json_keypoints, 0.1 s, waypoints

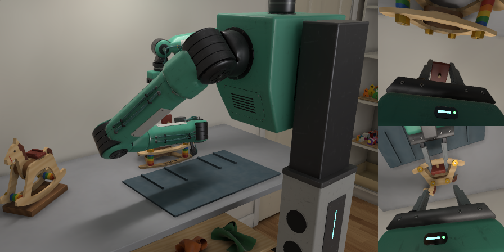R 622 -1 262, 0 0 -100, 8 100 0, 64. L 574 2 159, 97 -8 -21, 8 100 1, 43. Base. Camera -684 951 673, 73 -61 -31, -64 -77 2
{"right": {"points": [622.1, -1.7, 382.4, 618.8, -43.0, 262.3, 625.7, 40.7, 262.6]}, "left": {"points": [456.8, 11.6, 184.4, 576.3, 33.7, 159.5, 571.2, -29.0, 158.7]}, "base": [0.0, 0.0, 0.000]}

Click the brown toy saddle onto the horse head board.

{"right": {"points": [622.2, -1.9, 382.6, 618.4, -42.7, 262.3, 625.9, 40.9, 263.0]}, "left": {"points": [489.8, 9.1, 166.4, 611.5, 26.4, 164.3, 607.3, -27.3, 164.4]}, "base": [0.2, -0.1, 0.000]}
